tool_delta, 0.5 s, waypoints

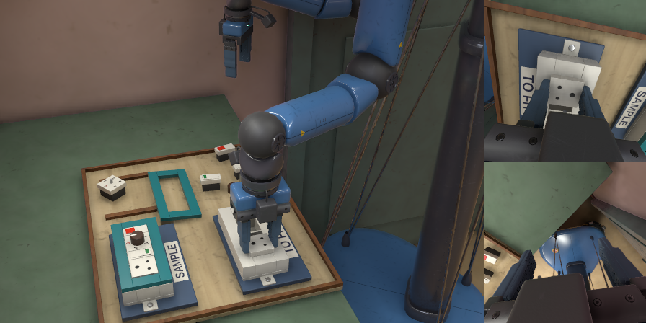R -12 618 1405, 0 100 0, 34 0 94, 94. L 29 702 812, -1 100 0, -96 -1 -28, 44. Base. Camera 775, 0 55 84, 100 0 0

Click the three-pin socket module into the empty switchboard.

R501497501500500500500 L500500513500499500491 B500500500
